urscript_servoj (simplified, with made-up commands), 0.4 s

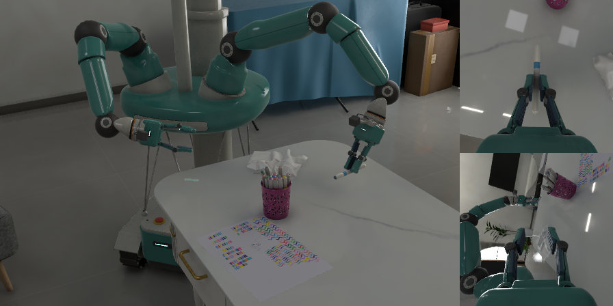R joints -15 71 82 72 64 105, 471 193 184, -27 94 -20, 40 -9 -91, 42. L joints 73 43 76 30 56 56, 316 632 83, 43 -30 -85, -53 -85 3, 11. Torso joints 343. Camera 1786 806 832, -84 -32 -43, -33 94 -4
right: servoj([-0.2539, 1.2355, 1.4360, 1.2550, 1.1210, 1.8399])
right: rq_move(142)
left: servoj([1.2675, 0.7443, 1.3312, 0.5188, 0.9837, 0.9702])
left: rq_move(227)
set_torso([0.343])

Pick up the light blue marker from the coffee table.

right: servoj([-0.2760, 1.2744, 1.4045, 1.2665, 1.1341, 1.9106])
left: servoj([1.1723, 0.5956, 1.6753, 0.6126, 0.8891, 0.8928])
left: rq_move(255)
